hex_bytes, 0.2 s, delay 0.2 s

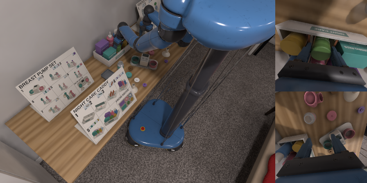R 154 949 1158, 0 100 0, 81 0 -59, 63. L -58 1048 1119, -17 98 13, -58 0 -81, 62. Base. Camera 1131, 9 83 55, 99 -10 0

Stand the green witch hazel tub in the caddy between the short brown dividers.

8D38117FC8008008005557F280470D80080080056C800800800
